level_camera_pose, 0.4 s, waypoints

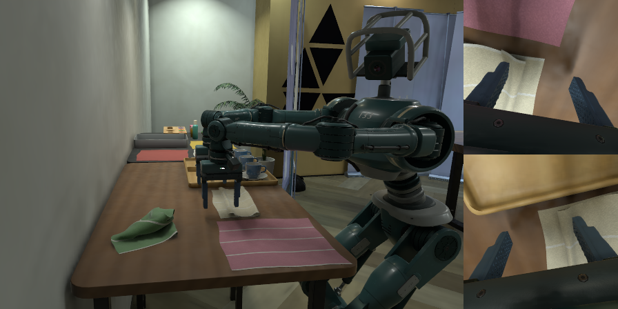R -60 343 1182, 1 100 0, 98 -1 18, 77. L -23 343 955, 1 100 0, -98 1 -19, 77. Base. Camera 1185, 0 21 98, 100 -2 0
R485586546501600500598499518077 L494586489501600500402501481077 B500500500

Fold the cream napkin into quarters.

R484575545500600500598500518077 L493575489501600500402501481077
